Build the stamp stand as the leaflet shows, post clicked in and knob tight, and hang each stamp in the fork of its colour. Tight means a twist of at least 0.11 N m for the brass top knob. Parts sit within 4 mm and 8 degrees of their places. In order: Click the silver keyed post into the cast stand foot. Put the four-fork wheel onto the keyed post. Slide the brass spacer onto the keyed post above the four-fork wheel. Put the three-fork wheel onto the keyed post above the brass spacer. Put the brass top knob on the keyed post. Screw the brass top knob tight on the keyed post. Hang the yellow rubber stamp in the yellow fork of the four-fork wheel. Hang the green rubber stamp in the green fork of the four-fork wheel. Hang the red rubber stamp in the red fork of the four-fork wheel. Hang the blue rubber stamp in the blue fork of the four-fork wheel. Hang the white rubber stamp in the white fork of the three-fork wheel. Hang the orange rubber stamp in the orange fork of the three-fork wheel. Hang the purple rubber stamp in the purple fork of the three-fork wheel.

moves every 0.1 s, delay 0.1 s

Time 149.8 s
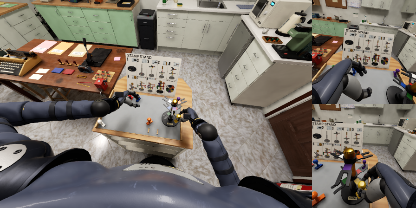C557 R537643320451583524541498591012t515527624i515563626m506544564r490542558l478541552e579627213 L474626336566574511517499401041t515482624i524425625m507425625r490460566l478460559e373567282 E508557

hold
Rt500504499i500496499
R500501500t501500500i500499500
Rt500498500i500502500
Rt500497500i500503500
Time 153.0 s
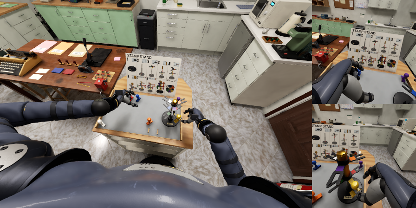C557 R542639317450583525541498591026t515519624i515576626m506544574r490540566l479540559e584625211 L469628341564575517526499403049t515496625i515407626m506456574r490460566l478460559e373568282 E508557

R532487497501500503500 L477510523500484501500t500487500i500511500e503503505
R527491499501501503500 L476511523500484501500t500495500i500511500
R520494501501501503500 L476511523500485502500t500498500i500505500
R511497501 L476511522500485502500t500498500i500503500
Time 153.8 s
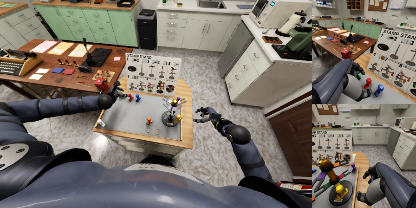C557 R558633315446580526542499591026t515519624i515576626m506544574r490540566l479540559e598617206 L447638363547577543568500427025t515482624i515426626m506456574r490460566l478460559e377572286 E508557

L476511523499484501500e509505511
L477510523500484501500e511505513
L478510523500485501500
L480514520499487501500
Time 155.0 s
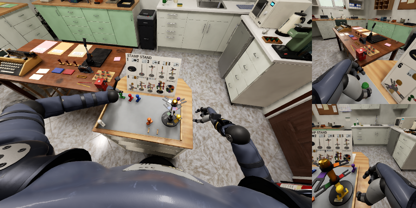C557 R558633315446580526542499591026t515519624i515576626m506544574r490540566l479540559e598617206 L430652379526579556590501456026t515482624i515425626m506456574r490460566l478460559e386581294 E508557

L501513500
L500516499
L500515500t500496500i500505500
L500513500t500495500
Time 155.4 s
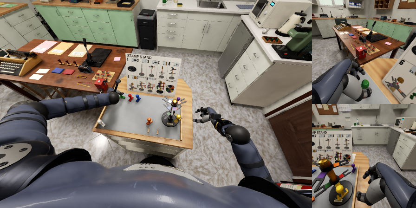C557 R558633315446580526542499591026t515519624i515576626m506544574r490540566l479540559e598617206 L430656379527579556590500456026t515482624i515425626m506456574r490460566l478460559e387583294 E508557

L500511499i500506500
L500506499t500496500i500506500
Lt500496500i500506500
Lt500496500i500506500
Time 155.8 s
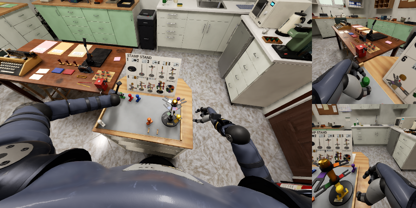C557 R558633315446580526542499591026t515519624i515576626m506544574r490540566l479540559e598617206 L430661379527579556590500456018t515477624i515431626m506456574r490460566l478460559e389586294 E508557

Lt500495500i500506500
Lt500495500
Lt500497499i500505498m500500499
Lt500493498i501509497m500500497r500500497l501500498
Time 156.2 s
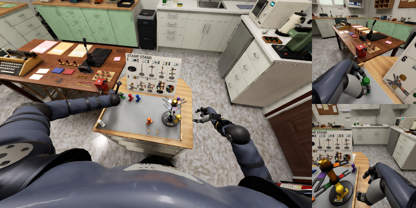C557 R558633315446580526542499591026t515519624i515576626m506544574r490540566l479540559e598617206 L430661379527579556590500456012t515473625i515436626m506456574r490460566l478460559e389586294 E508557

hold
L500498500t501490498m500500497r500500497l501500497
L501487498t501491498m500500497r500500497
L503476494500501500500i501508498m500500497r500500497l500500498
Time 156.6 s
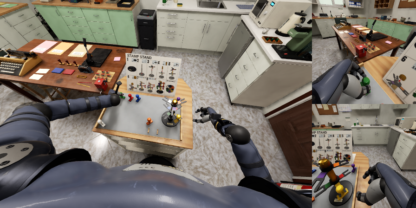C557 R558633315446580526542499591026t515519624i515576626m506544574r490540566l479540559e598617206 L430660379527579555590500456012t515473624i515437625m506456571r490460563l479460556e389585294 E508557

L511474480500505500500
L520478466500508500500m500500497r500500497l500499498
L526482458500510500500
L527485456500511499500e488491489
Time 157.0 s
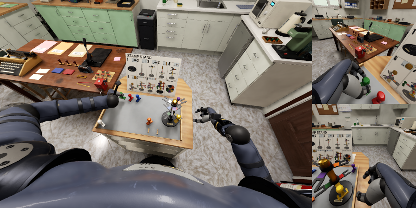C557 R558633315446580526542499591026t515519624i515576626m506544574r490540566l479540559e598617206 L436650369531579553586500449012t515473624i515437626m506456568r490460560l479460554e383581290 E508557

L528487455499512499500m500500497r500499499l500499498
L529486456500512500500
L532488457500512500500
L535489460500512500500r499499499
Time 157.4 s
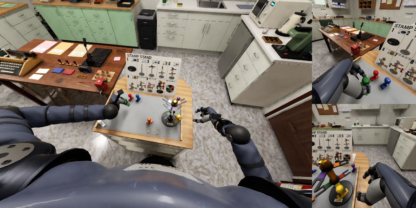C557 R558633315446580526542499591026t515519624i515576626m506544574r490540566l479540559e598617206 L449644349540579547576500435012t515473624i515437626m507456565r490459558l478459552e379578286 E508557

L538492463500512500500e506508504
L541494465500512499500e511512508
L544495468500512499500e516518510
L546497471499512500500e521522512
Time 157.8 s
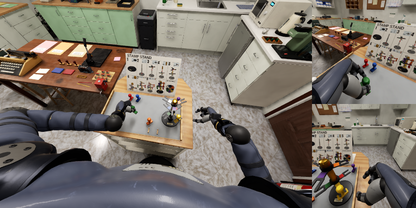C557 R558633315446580526542499591026t515519624i515576626m506544574r490540566l479540559e598617206 L466640333548579539563500423012t515473624i515437626m507456564r490458558l478459552e381582287 E508557

L547499473499512500500e526523515
L549500476500512500500e531525516
L550501478500512499500e534525515
L549501480500511499500e536524514
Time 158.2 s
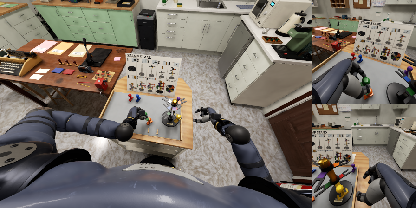C557 R558633315446580526542499591026t515519624i515576626m506544574r490540566l479540559e598617206 L484640323553579531551500414012t515473624i515437626m507456564r490458558l478459552e392592293 E508557

L544501485500509500500e535520513
L538502491500508500500e532515511
L528502500e524508509
L519502506
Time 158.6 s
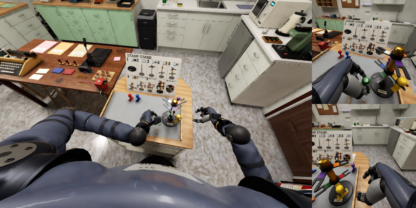C557 R558633315446580526542499591026t515519624i515576626m506544574r490540566l479540559e597617206 L503640316557579523538500408012t515473624i515437626m507456564r490458558l478459552e407601298 E508557

L509501506
hold
hold
hold
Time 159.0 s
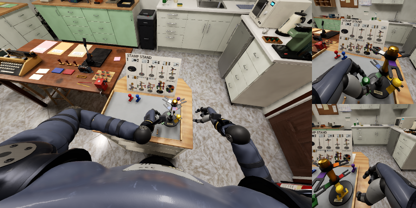C557 R558633315446580526542499591026t515519624i515576626m506544574r490540566l479540559e597617206 L508641317558579522537499407012t515473624i515437626m507456564r490458558l478459552e411602300 E508557

hold
hold
L505501503
L509502506499499500500
L512502508
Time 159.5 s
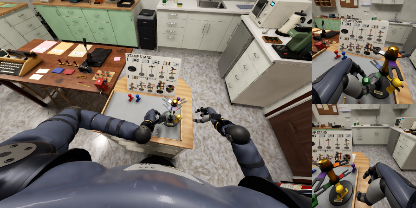C557 R558633315446580526542499591026t515519624i515576626m506544574r490540566l479540559e598617206 L509641318558579523537499407012t515473624i515437626m507456564r490458558l478459552e412602300 E508557

L512501509500499500500
L511500508
L509500508
L506502506
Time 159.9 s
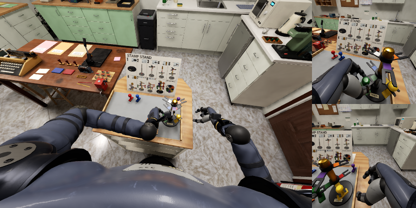C557 R558633315446580526542499591026t515519624i515576626m506544574r490540566l479540559e597617206 L513642321557579523538499408012t515473624i515437626m507456564r490458558l478459552e417604301 E508557

L504503504e504498504
L502502501
L500501500
hold
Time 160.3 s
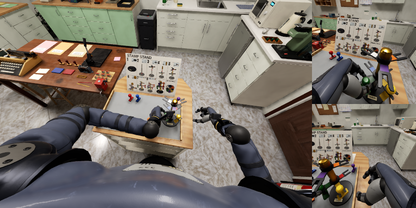C557 R558633315446580526542499591026t515519624i515576626m506544574r490540566l479540559e598617206 L516643323557579523538499408012t515473624i515437626m507456564r490458558l478459552e419603303 E508557

hold
Lt501494499i501506499
Lt500498500i500502500
Lt500501500i500499500
Lt500502500i500498500
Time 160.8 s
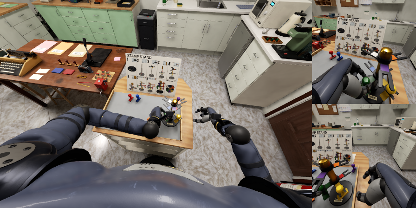C557 R558633315446580526542499591026t515519624i515576626m506544574r490540566l479540559e598617206 L515643323557579523538499408012t515473624i515436626m507456564r490458558l478459552e419603302 E508557

L500500500t500503500i500497500
Lt500504500i500496500
Lt500507500i500491500m500501504r500500503l500500502
Lt500505500m500500504r500500504l500500503
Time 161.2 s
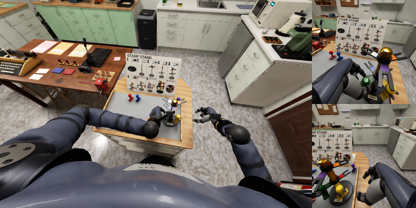C557 R558633315446580526542499591026t515519624i515576626m506544574r490540566l479540559e598617206 L515643323557579523538499408017t515477625i515433626m507456564r490458558l478459552e419603302 E508557

Lm500500506r500501503l500502505
Lm500500506r500500502l500501503
Lm500500505r500500502
Lr500500502l501500502
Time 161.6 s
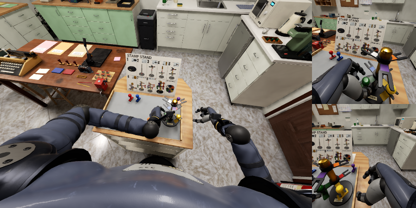C557 R558633315446580526542499591026t515519624i515576626m506544574r490540566l479540559e598617206 L515643323557579523538499408025t515481625i515425626m507456571r490459561l478460556e419603302 E508557

Lr500500502
Lm500500501r500500502
Lr500500502l500500501
Ll500501501
hold
Lr500501501
hold
L499499499
L493491495
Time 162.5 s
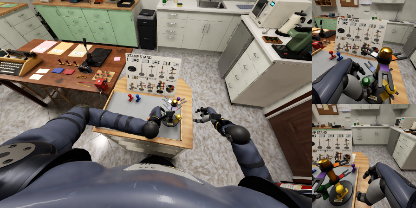C557 R558633315446580526542499591026t515519624i515576626m506544574r490540566l479540559e598617206 L515643323557579523538499408026t515482625i515425626m507456574r490460566l478461559e419603302 E508557

L485483492
L476480494500499500500
L469483502500497500500e473486497
L464493516500494500500e469482496
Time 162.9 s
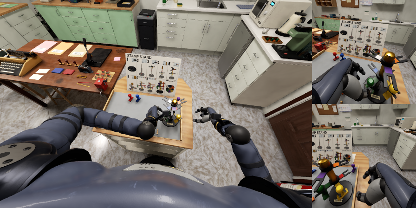C557 R558633315446580526542499591026t515519624i515576626m506544574r490540566l479540559e597617206 L511638321557579523539499408026t515482625i515425626m507456574r490460566l478461559e413601301 E508557

L462502530500492500500e468481494
L462507536500492501500e470481492
L461508537500492501500e473482491
L461508536500491500500e476483491
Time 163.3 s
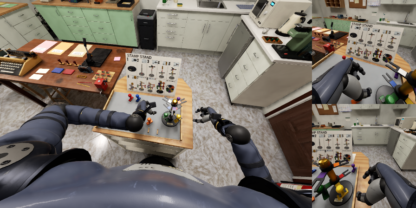C557 R558633315446580526542499591026t515519624i515576626m506544574r490540566l479540559e598617206 L494637332554579529548499412026t515482625i515425626m507456574r490460566l478461559e400593299 E508557

L461508536500491500500e479484492
L462508536500491500500e483487492
L462508536501491500500e485488493
L461508536501492501500
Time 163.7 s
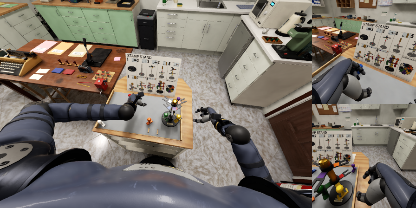C557 R558633315446580526542499591026t515519624i515576626m506544574r490540566l479540559e598617206 L477640348550579535559499419026t515482625i515425626m507456574r490460566l478461559e391587296 E508557

L461507537500492501500
L462507536500491500500
L463508535500491500500e496493500
L467512531500493501500
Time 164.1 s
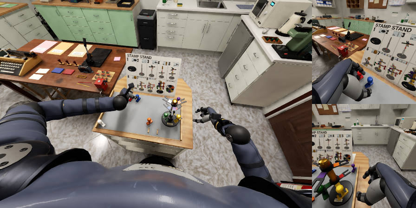C557 R558633315446580526542499591026t515519624i515576626m506544574r490540566l479540559e598617206 L461644364545579542568500427026t515482625i515425626m507456574r490460566l478461559e387583293 E508557

L473514525500494501500
L485517514
L494516505
L499510500
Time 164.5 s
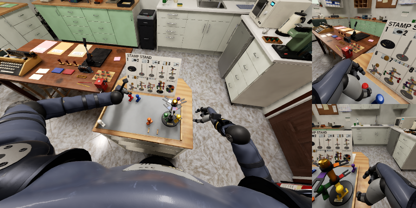C557 R558633315446580526542499591026t515519624i515576626m506544574r490540566l479540559e598617206 L449650375541579545574500433026t515482625i515425626m507456574r490460566l478461559e387583294 E508557

L500503499
hold
hold
L501510500500498500500
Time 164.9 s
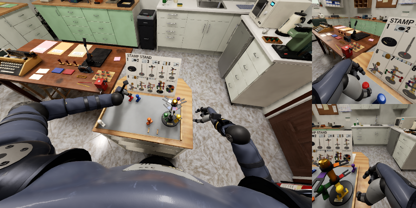C557 R558633315446580526542499591026t515519624i515576626m506544574r490540566l479540559e598617206 L449652375541579545574500433026t515482625i515425626m507456574r490460566l478461559e387584294 E508557

L501519500501497499500t501495500i500506500
L501521499i500507500e508510502
L500517500t500494500i500508500
L500510500t500495500i500508500
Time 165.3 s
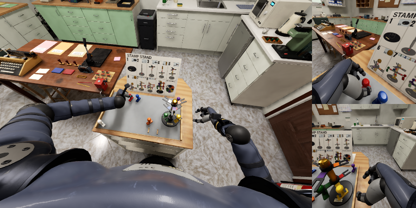C557 R558633315446580526542499591026t515519624i515576626m506544574r490540566l479540559e598617206 L449659375540579547576500435019t515478625i515431626m507456574r490460566l478461559e390587294 E508557

Lt500495500i500508500
L500500499t500495500i501508500
Lt500498500i501504499
Lt500494498i501508497m500500499r500500499l501500499
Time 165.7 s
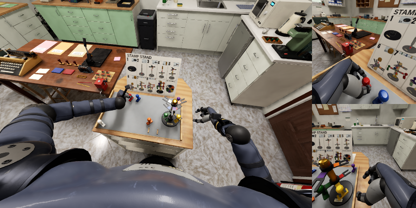C557 R558633315446580526542499591026t515519624i515576626m506544574r490540566l479540559e598617206 L449661375540579547576500435013t515474625i515436627m507456574r490460566l478461559e391588294 E508557

Lt501491498i501509497m500500497r500500497l501500497
Lt501489497i501510497
Lt501490498i501509498m500500497r500500497
L500498500m500500497r500500497l501499498
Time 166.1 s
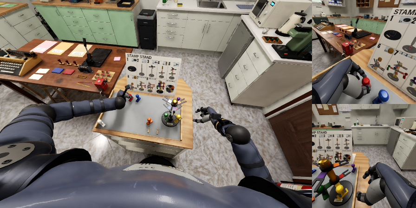C557 R558633315446580526542499591026t515519624i515576626m506544574r490540566l479540559e598617206 L449661375540579547576500435012t515474625i516438626m507456572r490460563l479461557e391588294 E508557

L501487500m500500497l501499498
L502474500500502500500m500500497r500500497l500499498
L505463500500508500500
L509457499500514500500m500500497r500499498l500499498e484474498
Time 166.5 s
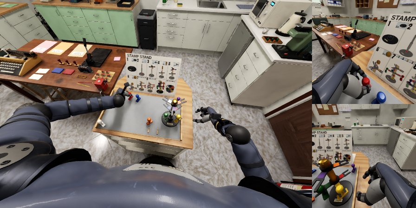C557 R558633315446580526542499591026t515519624i515576626m506544574r490540566l479540559e598617206 L450654374541579546575500433012t515474625i515438626m507456568r490460560l479460554e389586294 E508557

L514457498500517500500e484471498
L517461498500519500500
L522469497500519500500m500499498r500499499
L527476497500519500500
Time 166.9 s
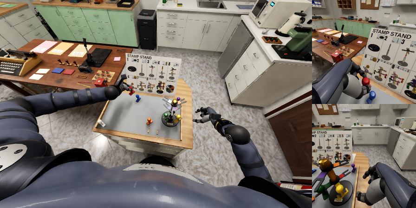C557 R558633315446580526542499591026t515519624i515576626m506544574r490540566l479540559e598617206 L456637373551579534555500417012t515474625i515438626m507456566r490459559l479459553e383576293 E508557

L533483497500519500500
L536488498500519499500
L539492497499519499500e511495516
L541495497499519500500e515494520
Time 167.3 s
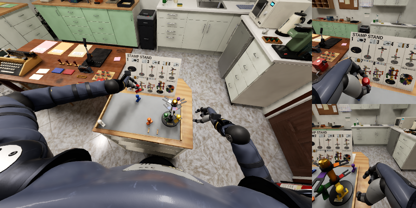C557 R558633315446580526542499591026t515519624i515576626m506544574r490540566l479540559e598617206 L471630371559579519530500405012t515474625i515438626m507455564r490458558l479459553e384572296 E508557

L543497497500519500500e518496521
L544499497500519500500e521496522
L544500496500519500500e523494523
L544500496500519500500e527491525
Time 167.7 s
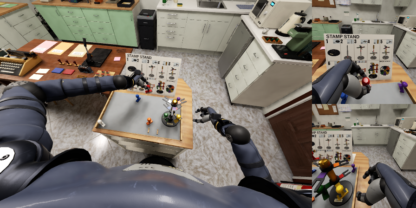C557 R558633315446580526542499591026t515519624i515576626m506544574r490540566l479540559e598617206 L487629369561579503506499400012t515474625i515438626m507455564r490458558l479459553e391570305 E508557

L544500496500519500500e530487526
L545500497500519500500e534482527
L546500496500519500500e540475528
L544500496500518499500e547467528
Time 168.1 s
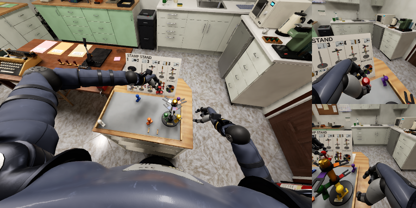C557 R558633315446580526542499591026t515519624i515576626m506544574r490540566l479540559e598617206 L507629367560579485477499403012t515474625i515438626m507455564r490458558l479459553e404565316 E508557

L532499497500513500500
L518499499500507500500e529473512
L512499498499505500500e521484508
L512500499500505500500e513499504
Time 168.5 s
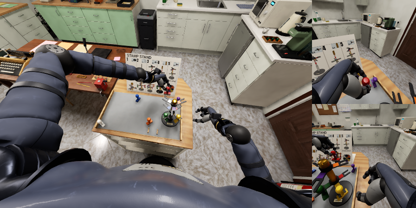C557 R558633315446580526542499591026t515519624i515576626m506544574r490540566l479540559e597618206 L521629365556579473458499409012t515474625i515438626m507455564r490458558l479459553e421552325 E508557

L512500499500505500500
L512500500500505500500
L516500500500507500500
L528500498500512500500
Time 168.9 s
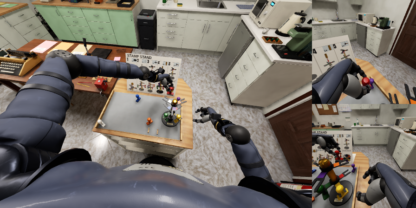C557 R558633315446580526542499591026t515519624i515576626m506544574r490540566l479540559e598617206 L527629365554579469451499413012t515474625i515438626m507455564r490458558l479459553e424556325 E508557

L538501496500516500500
L542502494500519500500
L541504493501519500500
L537506491501519499500
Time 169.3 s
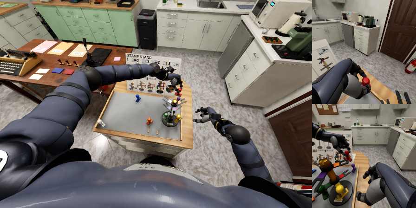C557 R558633315446580526542499591026t515519624i515576626m506544574r490540566l479540559e598617206 L542630362544578457431499427012t515474625i515438626m507455564r490458558l479459553e435571325 E508557

L530509488500519499500
L519515484500518500500
L508520480501517500500
L496522477501515500500e511510495
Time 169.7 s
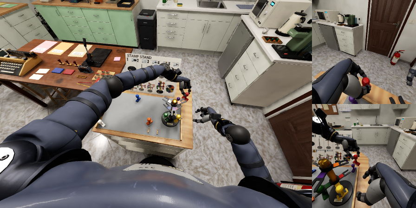C557 R558633315446580526542499591026t515519624i515576626m506544574r490540566l479540559e597617206 L552635356531578446414499449012t515474625i515438626m507455564r490458558l479459553e455580322 E508557

L488520477500513500500e498508497
L484513482500507500500
L486506488
L492501494
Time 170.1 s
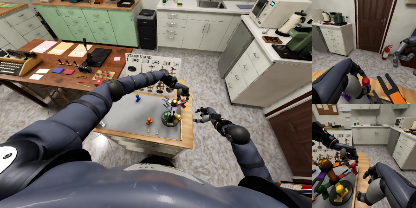C557 R558633315446580526542499591026t515519624i515576626m506544574r490540566l479540559e597617206 L547642347523578442407500462012t515474625i515438626m507455564r490458558l479459553e455584320 E508557

hold
L500500500500501500500
hold
hold
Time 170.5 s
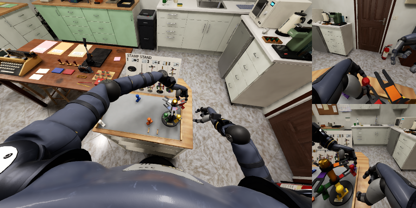C557 R558633315446580526542499591026t515519624i515576626m506544574r490540566l479540559e597617206 L546642346523579442407500463012t515474625i515438626m507455564r490458558l479459553e452584320 E508557

L495499496499500500500
L491499493
L488499491
L488499491
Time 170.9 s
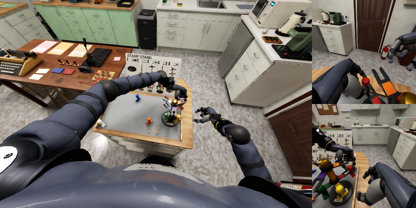C557 R558633315446580526542499591026t515519624i515576626m506544574r490540566l479540559e597617206 L544642345523578442407499463012t515474625i515438626m507455564r490458558l479459553e449584321 E508557

L489500492
L490501492
L493502494
L496503496
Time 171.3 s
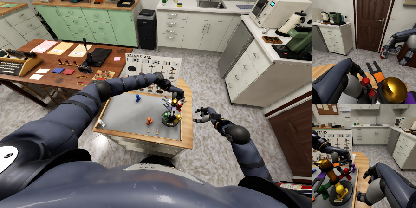C557 R558633315446580526542499591026t515519624i515576626m506544574r490540566l479540559e598617206 L539642341523578442407499463012t515474625i515438626m507455564r490458558l479459553e442584320 E508557

hold
L500501499
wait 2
Lt500493499i501507498r500499499
Lt500498500i500502500r500500499
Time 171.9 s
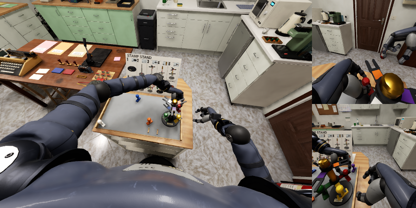C557 R558633315446580526542499591026t515519624i515576626m506544574r490540566l479540559e597617206 L539643340523578442407499463012t515474625i515438626m507455564r490458558l479459553e440585320 E508557

L500500500t500501500i500499500r500501500
L500500500500499500500t500502500i500498500r500500501
Lt500503500i500497500
L500500500500500500500t500504500i499496500
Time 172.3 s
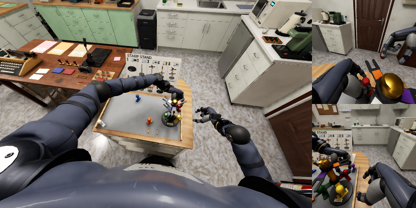C557 R558633315446580526542499591026t515519624i515576626m506544574r490540566l479540559e597617206 L539643340523578442407499462015t515476625i515436626m507455564r490459558l479459553e440585320 E508557

Lt500509499i499488499m500500502r500501503l500501502
Lt500505500i500490499m500503505r500502503
Lt500502500m500501504r500503504l500501505
Lm499500506r500501503l500501504
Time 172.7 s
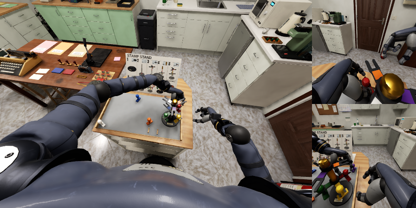C557 R558633315446580526542499591026t515519624i515576626m506544574r490540566l479540559e597617206 L539643340523578442407499462026t515483624i514427626m507456566r490459561l479460554e440585320 E508557

Lm499499506l500501504
Lr500500502l500500502
Li500501500m500500502r500500502
Li500501500m500500501
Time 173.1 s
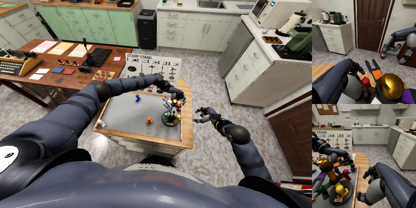C557 R558633315446580526542499591026t515519624i515576626m506544574r490540566l479540559e597617206 L539643340523578442407499462027t515482625i515424625m506456574r490461564l478461559e440585320 E508557

Lr500499501
hold
Le500506497
Le500514493
L500500499e501519490
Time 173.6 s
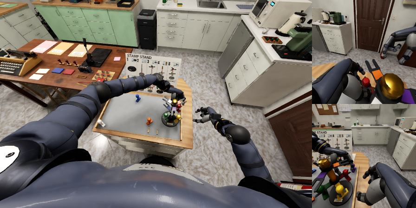C557 R558633315446580526542499591026t515519624i515576626m506544574r490540566l479540559e597617206 L539643340523578442407499462026t515482625i515425625m506456574r490460565l478461559e440586320 E508557

Le502520489
Le504519488
Le505519488
L500500501e507518488
